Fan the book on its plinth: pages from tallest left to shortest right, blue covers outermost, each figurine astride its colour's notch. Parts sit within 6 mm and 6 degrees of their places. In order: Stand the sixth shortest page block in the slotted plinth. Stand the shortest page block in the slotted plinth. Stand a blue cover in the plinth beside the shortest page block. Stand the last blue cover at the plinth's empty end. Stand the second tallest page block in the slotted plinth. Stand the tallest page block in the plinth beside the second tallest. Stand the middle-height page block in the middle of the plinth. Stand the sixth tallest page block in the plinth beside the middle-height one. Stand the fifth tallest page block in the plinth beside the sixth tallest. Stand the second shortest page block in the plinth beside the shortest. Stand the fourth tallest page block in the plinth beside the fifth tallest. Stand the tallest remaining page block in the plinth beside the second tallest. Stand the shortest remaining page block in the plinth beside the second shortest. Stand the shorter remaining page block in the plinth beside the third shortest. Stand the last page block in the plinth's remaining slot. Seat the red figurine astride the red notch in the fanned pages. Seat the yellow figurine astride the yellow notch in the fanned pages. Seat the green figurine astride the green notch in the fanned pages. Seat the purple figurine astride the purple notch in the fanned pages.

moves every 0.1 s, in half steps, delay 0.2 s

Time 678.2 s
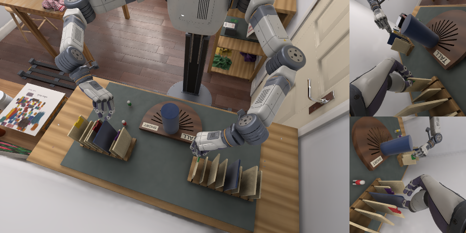C563 R431648325488578439596493474016t515532625i523562626m507562625r490540567l479539560e398613439 L525659292483593466595505468000t515460625i524446626m506445625r490459558l479459553e602619363

L488462600499492502500r499499499l500499498
L488478607499492502500
L485494610500492500500e556486524
L485500610500492500500r500499499e547484522
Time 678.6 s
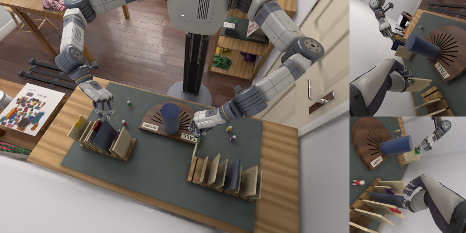C563 R431648326489578439596493474016t515532625i523562626m507562625r490540567l479539560e398613439 L523650309485592463596505473000t515460625i525447626m506445625r490459557l478458551e614614366

L484506612499492502500e538488520
L485508613499494502500e533492517
L484510612500494500500
L481512609500492500500
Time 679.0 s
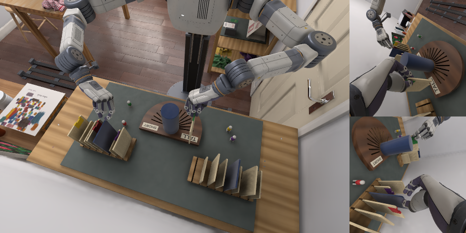C563 R431648326489578439596493474016t515532625i523562626m507562625r490540567l479539560e398613439 L520650331487591461598504479000t515460625i525447626m506445625r490458556l478458551e624611371

L473514609499492502500
L466516605499494502500
L456518602500494500500
L447520594500494500500
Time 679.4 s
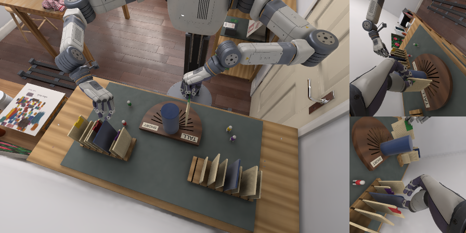C563 R431648326488578439596494474016t515532625i523562626m507562625r490540567l479539560e398613439 L516652353489591459599505484000t515460625i525447626m506445625r490458556l478458551e627611372

L440524577498494499500
L442526556497496500500t504479492i496511496r500499500
L456526533499496502500
L471524515
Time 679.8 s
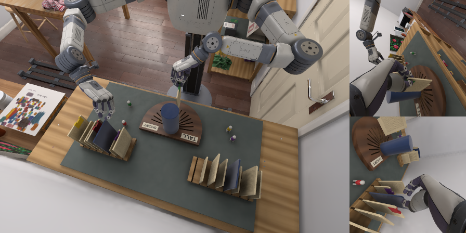C563 R431648326488578439596494474016t515532625i523562626m507562625r490540567l479539560e398613439 L505657371491590458599504487000t515460625i525447626m506445625r490458556l478458551e615615366

L487516502500498500500
hold
hold
hold
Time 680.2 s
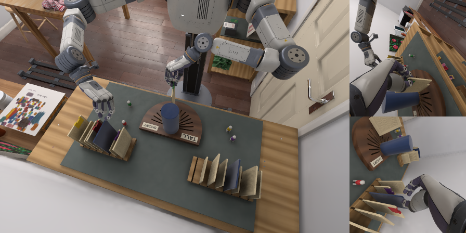C563 R431648326488578439596494474016t515532625i523562626m507562625r490540567l479539560e398613439 L500661374491590458599505489000t515460625i523446626m506445625r490457556l478458551e606620364

L498502487497500500500
L495506475496498502500e506496500
L495508469495496503500
L496508471496496505500
L497508479497498503500
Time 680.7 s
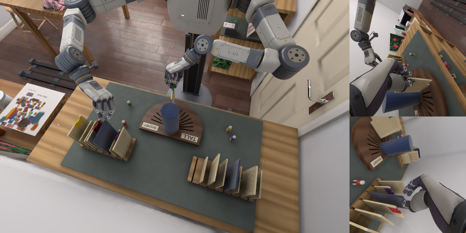C563 R431648326488578439596494474016t515532625i523562626m507562625r490540567l479539560e398613439 L499661371491589456599505490000t515460625i523446626m506445625r490457556l478458551e606620364

L499510486
L498516493
L500520497
L502516504
